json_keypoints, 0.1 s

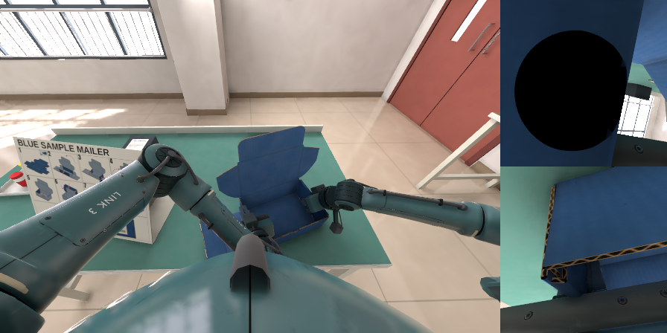R 451 -209 26, 46 18 -87, -37 93 0, 9. L 393 23 69, 87 29 -39, -32 95 -2, 2. Base. Head 0 46. Camera 106 1 566, 70 0 -72, 0 -100 0
{"right": {"points": [396.2, -231.3, 130.7, 456.7, -223.1, 26.4, 445.9, -195.7, 26.5]}, "left": {"points": [288.1, -11.5, 116.0, 389.4, 33.4, 68.7, 396.5, 12.2, 69.0]}, "base": [0.0, 0.0, 0.000], "head": [0.000, 0.801]}

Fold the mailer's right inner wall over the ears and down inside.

{"right": {"points": [397.6, -233.4, 121.0, 458.0, -220.8, 17.3, 448.6, -198.3, 17.4]}, "left": {"points": [289.0, -13.4, 106.4, 387.8, 40.4, 60.6, 400.1, 4.8, 60.7]}, "base": [0.0, -0.1, 0.000]}
